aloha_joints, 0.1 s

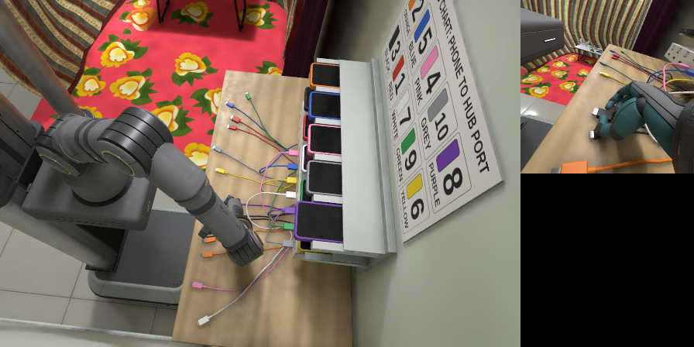R joints 19 46 -3 101 -144 -73 65, 357 -24 6, -49 12 -87, 20 98 2, 5, tips 14 27 91, 15 52 92, 6 37 62. Torso joints 528. Base. Camera 459 -325 832, -1 46 -89, 99 10 4
[0.332, 0.811, -0.059, 1.769, -2.509, -1.277, 1.143, 0.07, 0.014, 0.027, 0.091, 0.015, 0.052, 0.092, 0.006, 0.037, 0.062, 0.528, 0.000, 0.000, 0.000]

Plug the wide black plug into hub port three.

[0.325, 0.806, -0.054, 1.789, -2.501, -1.261, 1.141, 0.07, 0.014, 0.026, 0.091, 0.015, 0.050, 0.091, 0.005, 0.037, 0.062, 0.528, 0.000, 0.000, 0.000]
